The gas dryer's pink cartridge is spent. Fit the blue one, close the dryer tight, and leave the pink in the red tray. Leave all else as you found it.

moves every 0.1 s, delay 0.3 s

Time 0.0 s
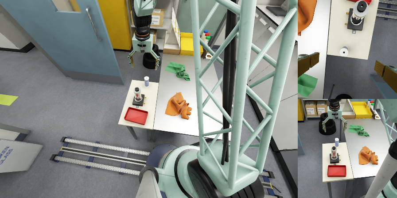C558 R490637409500600500401500515176e519467332

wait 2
R500500500e499498502
R500501500e498496505
Re498494507
Re497493508
Re497492509
Re496491510
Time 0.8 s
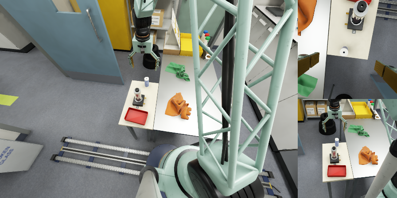C558 R490639409500600500401500515176e518469333

Re496490510
Re496490511
Re496490511
Re496490511
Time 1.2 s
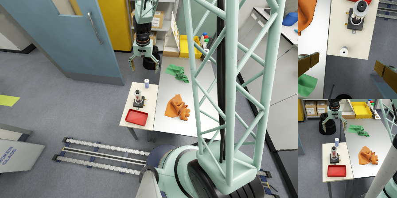C558 R490647409500600500401500515176e517473337

Re496491510
Re497492509
R500499500e497493507
Re498494505
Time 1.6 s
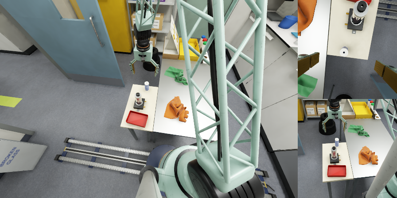C558 R490656409500600500401500515176e515477342

R500499500e499496504
Re499497502
hold
hold
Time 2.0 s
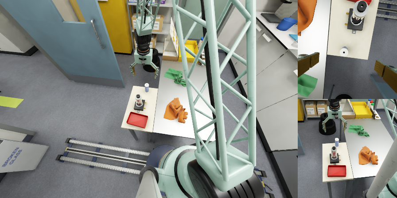C558 R490661409500600500401500515176e514480345

hold
R497497491500507500460
R495495483500514500460
R493494477500517500460
R493494477500518500460
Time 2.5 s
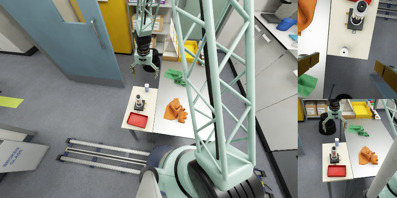C558 R490662409500600500401500515176e514480346

R493494477500518500460
R493493476499518500460
R494495477499518500460
R493496476499518500460
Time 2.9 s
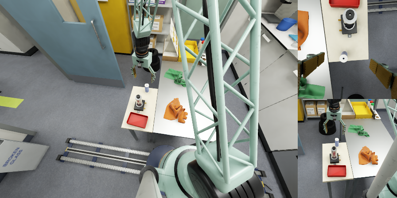C558 R488660400500600501408500539143e512476340

R493496475499518500470
R493497475499518500500
R492498475499518500500
R492498475499518500500
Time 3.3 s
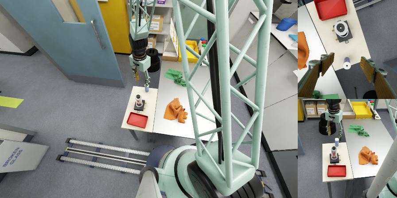C558 R485658390500600501422499563085e510472334

R493499474498518501500
R492500475498518501500
R493501476499517500500
R493502478499516500500
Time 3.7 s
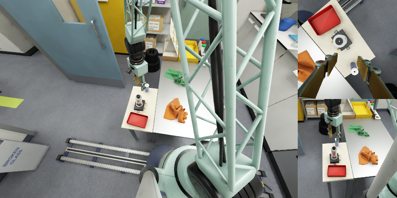C558 R482657379501600501443499582070e507468328

R496506484499514500500
R498511491499511500500
R499509497
R499503499499502501500
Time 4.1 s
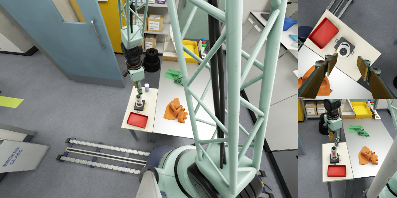C558 R478657368500600501466499594070e504466323

R500499500
hold
hold
hold
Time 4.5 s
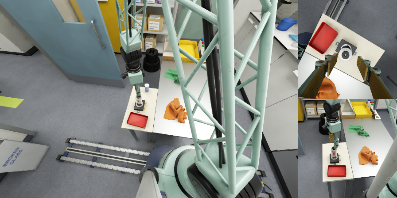C558 R478660366500600500477500597070e502468324

R500505498500499500480
R499511496
R498515495
R499516495
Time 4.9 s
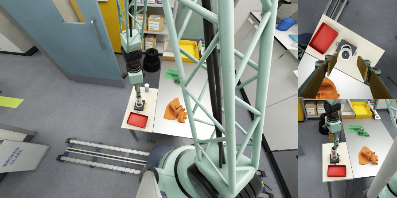C558 R478660366500600500477500597070e502468324

R500516497
R500514499
R500510500
R500505500
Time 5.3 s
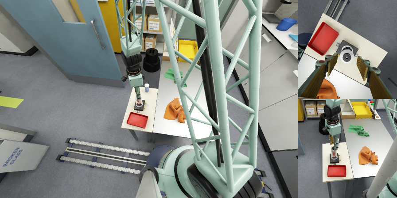C558 R477666364500600500476500597063e499471328

R501502500
hold
hold
R500500500500500500460
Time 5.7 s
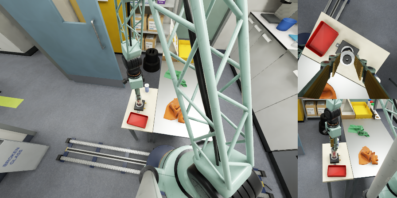C558 R477670364500600500476500597050e497474331

R500500500500500500460
R500500500500500500460
R500500500500500500460
R500500500500500500467
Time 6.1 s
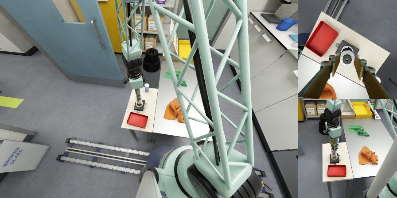C558 R477671364500600500476500597049e497474331

hold
hold
hold
R499500500500483500500
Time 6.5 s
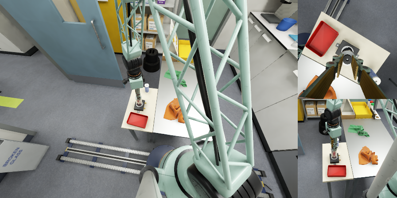C558 R477671364500600500476500597028e497474331

R499500500500466500500
R500500500500460500500
R500500500500460500500
R500500500500460500500
R500500500500460500500
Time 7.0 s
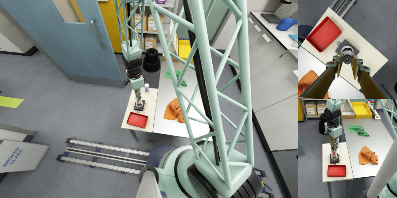C558 R477671364500600500453500588028e497474331

R500500500500461500500
R500500500500461500500
R500500500500460500500
R500500500500460500500
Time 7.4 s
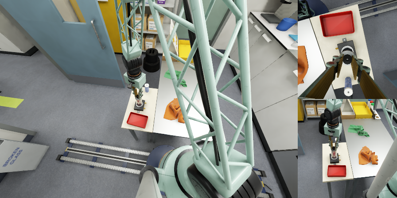C558 R477671364500600500411500545028e497474331

R500500500500461500500
R500500500500461500500
R500500500500461500500
R500500500500460500500
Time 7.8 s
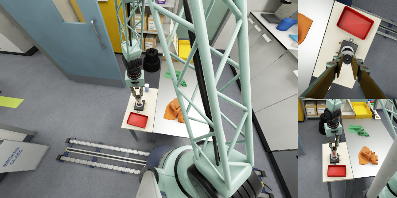C558 R477670364500600500401500486028e497474331

R500500500500460500500
R501500500500461500500
R501500500500461500500
R501500500500460500500
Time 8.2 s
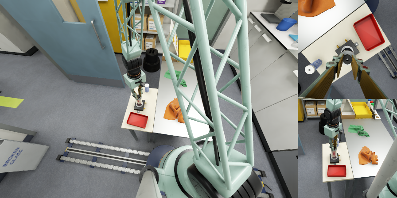C558 R477670364500600500426500432028e497474331

R500500500500460500500
R501500500500461500500
R501500500500461500500
R501500501500460500500
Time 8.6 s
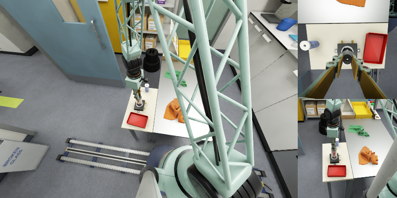C558 R477670364500600500478500402028e497474331

R501500501500460500500
R501500501500461500500
R500500501500461500500
R500500501500461500500
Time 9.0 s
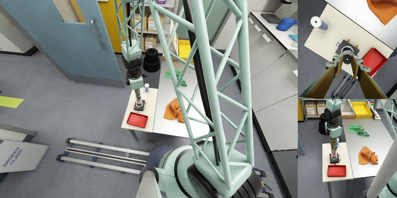C558 R477670364500600500537500407028e497474331

R500500501500460500500
R501500501500460500500
R500500501500461500500
R500500501500461499500
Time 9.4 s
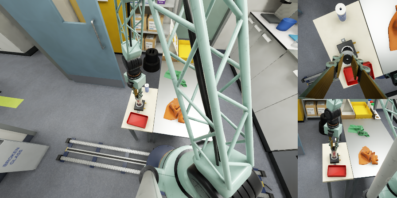C558 R477670364500600500579500439028e497474330

R500500501500465500500
R500500501500480500500
hold
hold
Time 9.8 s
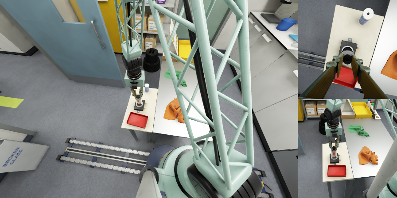C558 R477670364500600500600500502028e497474331

R500500501500501500513
hold
hold
hold
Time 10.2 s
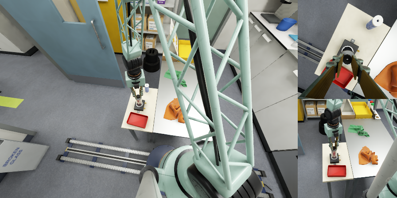C558 R477670364500600500598500520028e497474331

hold
R500500500500512500500
R500500500500529500500
R500500500500539500500
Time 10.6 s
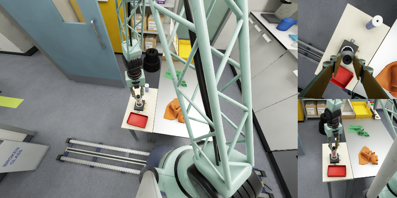C558 R477670364500600500598500519042e498474331

R500500500500541500500
R500500500500541500500
R500500500500541500500
R500500500500541500500
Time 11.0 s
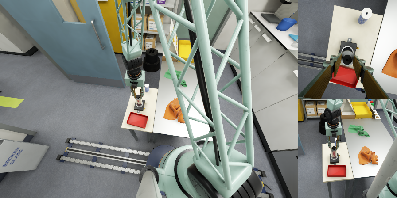C558 R477670364500600500599500483042e498474331

R500500500500541500500
R500500500500541500500
R500500500500541500500
R500500500500540500500
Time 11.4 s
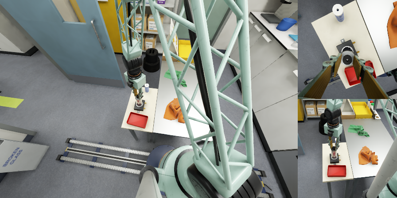C558 R477670364500600500570500428042e498474331

R500500500499540500500
R499500500499541500500
R500500500500541500500
R500500499500540500500
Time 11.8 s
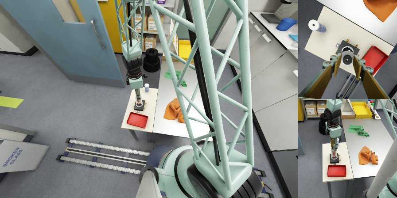C558 R477670364500600500515500401042e497474330

R500500499500540500500
R500500500500541500500
R500500500500541500500
R500500500500541500500
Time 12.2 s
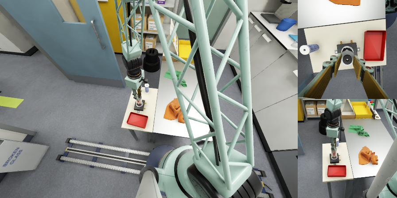C558 R477670364500600500454500411042e497474331

R500500500500541500500
R500500500500541500500
R500500500500540500500
R500500500500540500500
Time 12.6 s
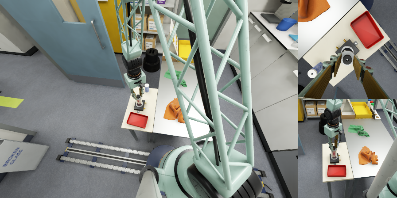C558 R477670364500600500411500455042e497474330

R500500500500541500500
R500500500500541500500
R500500500500541500500
R500500500500540500500
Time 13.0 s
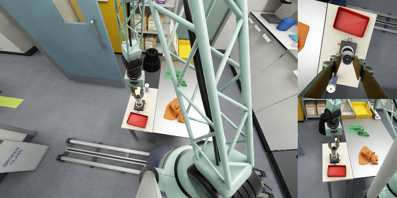C558 R477670364500600500401500515042e497474330

R500500500500540500500
R500500500500541500500
R500500500500541500500
R500500500500541500500
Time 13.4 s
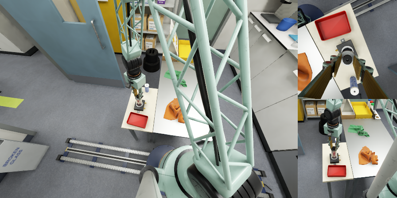C558 R477670364500600500424500565042e497474330

R500500500500540500500
R500500499500540500500
R500500499500541500500
R500500500500541500500
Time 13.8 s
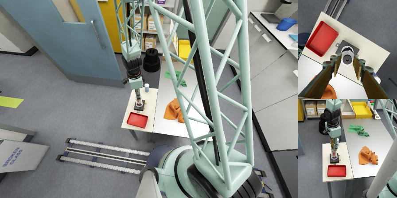C558 R477670364500600500484500599042e497474330

R500500500500531500500
R500500500500515500500
hold
hold
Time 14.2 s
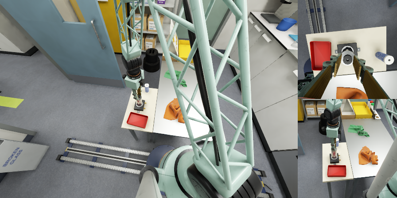C558 R477670364500600500545500590042e497474330

R500500500500499500460
R500500500500499500460
R500500500500500500460
R500500500500500500462
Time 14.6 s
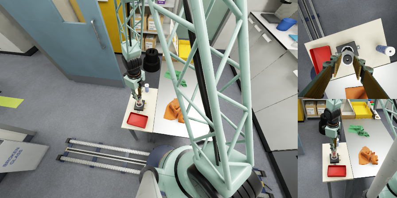C558 R477670364500600500556500583042e497474330

hold
hold
R500500500500491500500
R500500500500474500500
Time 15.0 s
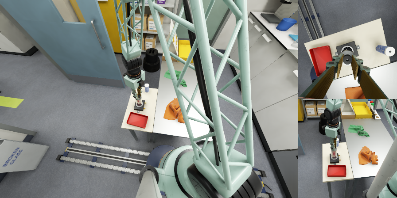C558 R477670364500600500556500583029e497474330

R500500500500462500500
R500500499500459500500
R500500499500460500500
R500500499500459500500
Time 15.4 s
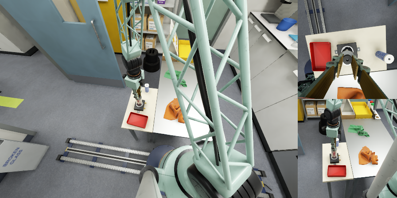C558 R477670364500600500533500595028e497474331

R500500499500459500500
R500500499500459500500
R500500499500459500500
R500500499500460500500
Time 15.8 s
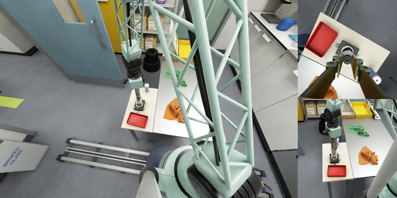C558 R477670364500600500479500598028e497474330

R500500499500460500500
R500500499500459500500
R500500499500459500500
R500500499500459500500
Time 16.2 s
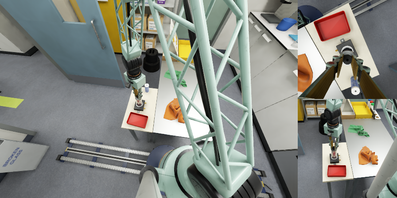C558 R477670364500600500426500567028e497474330

R500500499500459500500
R500500499500459500500
R500500499500459500500
R500500499500460500500
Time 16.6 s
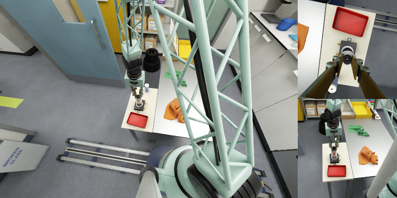C558 R477670364500600500400500503028e497474330

R500500499500460500500
R500500499500459500500
R500500499500459499500
R500500499500459499500
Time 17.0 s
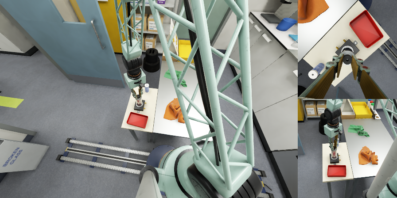C558 R477670364500600500417500444028e497474330

R500500499500459500500
R500500499500459499500
R500500499500460499500
R500500499500460500500
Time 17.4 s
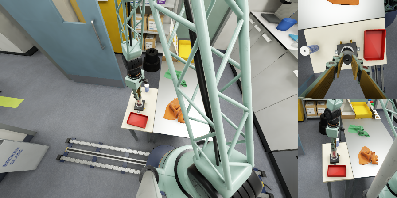C558 R477670364500600500466500406028e497474330

R500500499500459500500
R500500499500459500500
R500500500500459500500
R500500500500459500500
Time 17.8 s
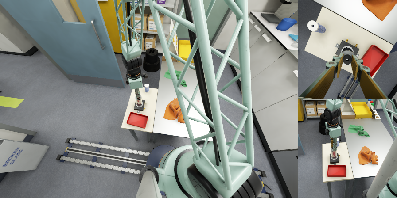C558 R477670364500600500527500404028e497474330

R500500500500459500500
R500500500500460500500
R500500500500460500500
R500500500500459500500
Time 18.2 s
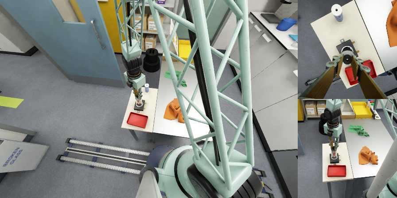C558 R477670364500600500573500432028e497474330

R500500500500459500500
R500500500500466500500
R500500500500482500500
R500500500500495500500
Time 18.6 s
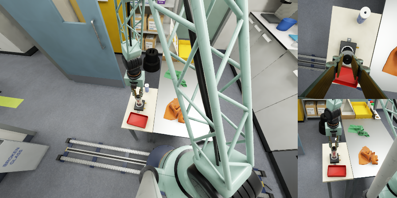C558 R477670364500600500600500495028e497474330

hold
hold
R500500500500500500513
hold
hold
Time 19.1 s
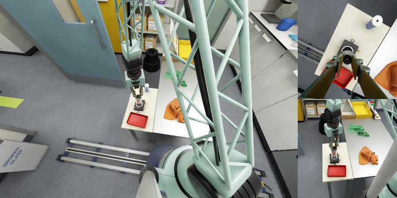C558 R477670364500600500598500519028e497474330

hold
R500500500500507500500
R500500500500522500500
R500500500500535500500
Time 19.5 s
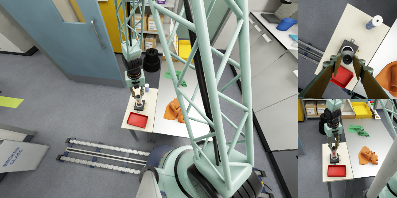C558 R477670364500600500598500519042e497474330

R500500500500541500500
R500500500500541500500
R500500500500541500500
R500500500500541500500
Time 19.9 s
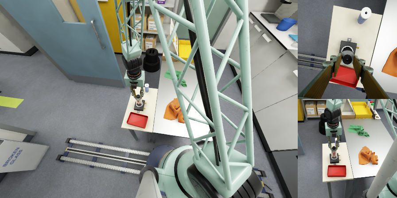C558 R477670364500600500598500482042e497474330

R500500500500541500500
R500500500500540500500
R500500500500540500500
R500500500500541500500
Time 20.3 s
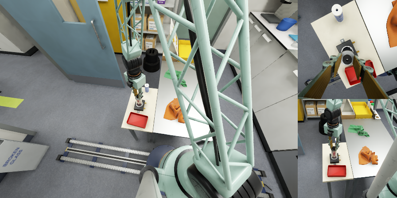C558 R477670364500600500568500427042e497474330

R500500500500541500500
R500500500500541500500
R500500500500540500500
R500500500500540500500
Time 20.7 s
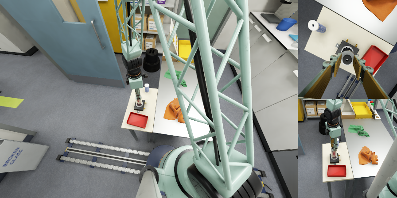C558 R477670364500600500513500401042e497474330

R500500500500541500500
R500500500500541500500
R500500500500541500500
R500500500500541500500
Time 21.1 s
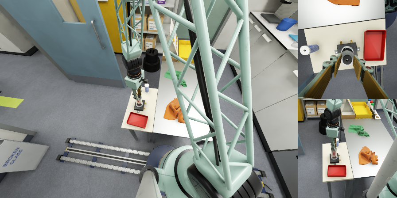C558 R477670364500600500453500412042e497474330

R500500500500540500500
R500500500500540500500
R500500500500541500500
R500500500500541500500
